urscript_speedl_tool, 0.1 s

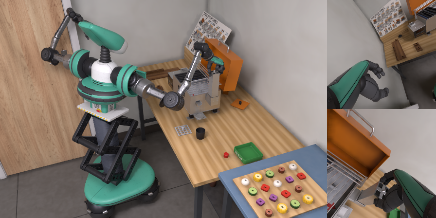R 270 912 1620, -1 100 1, 94 0 34, 38, tips 15 17 124, 24 70 125, 6 70 126, -10 43 56, -22 42 51. L -549 863 2122, 0 100 0, -81 0 -58, 35, tips 15 -22 124, 24 -72 126, 6 -72 125, -10 -41 66, -22 -39 60. Base. Camera 1265, -2 58 81, 100 4 0

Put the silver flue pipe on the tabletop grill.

speedl(in_tool([0.005, 0.003, 0.035, 0.00, 0.00, 0.00]), a=5) # right
rq_move(194) # right
set_thumb([0.000, 0.000, 0.000]) # right
set_index([0.000, 0.000, 0.000]) # right
set_middle([0.000, 0.000, 0.000]) # right
set_ring([0.000, 0.000, 0.000]) # right
set_little([0.000, 0.000, 0.000]) # right
speedl(in_tool([0.000, 0.000, 0.000, 0.00, 0.00, 0.00]), a=5) # left
rq_move(161) # left
set_thumb([0.000, 0.000, 0.000]) # left
set_index([0.000, 0.000, 0.000]) # left
set_middle([0.000, 0.000, 0.000]) # left
set_ring([0.000, 0.000, 0.000]) # left
set_little([0.000, 0.000, 0.000]) # left
set_base([0.000, 0.000, 0.00])
